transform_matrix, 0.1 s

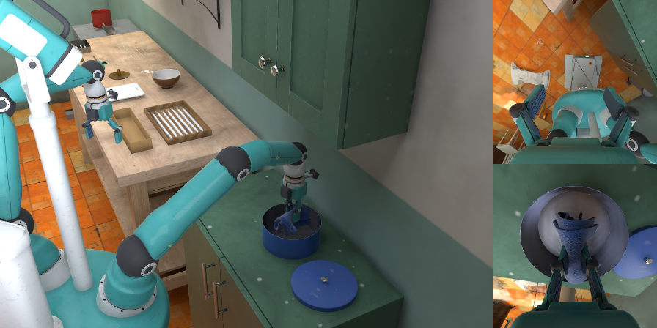R 520 -492 106, -1 0 -100, -47 -88 1, 19. L 434 123 330, 0 0 -100, 0 -100 0, 96. Camera -766 -787 1111, 80 28 -52, 32 -95 -1
right matrix: 0.880 -0.475 -0.009 0.520 -0.475 -0.880 -0.001 -0.492 -0.007 0.005 -1.000 0.106; gripper: 0.019
left matrix: 1.000 0.000 -0.001 0.434 0.000 -1.000 0.000 0.123 -0.001 0.000 -1.000 0.330; gripper: 0.096

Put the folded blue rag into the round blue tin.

right matrix: 0.880 -0.475 0.002 0.520 -0.475 -0.880 0.000 -0.491 0.002 -0.001 -1.000 0.075; gripper: 0.010
left matrix: 1.000 0.000 0.000 0.434 0.000 -1.000 0.000 0.123 0.000 0.000 -1.000 0.330
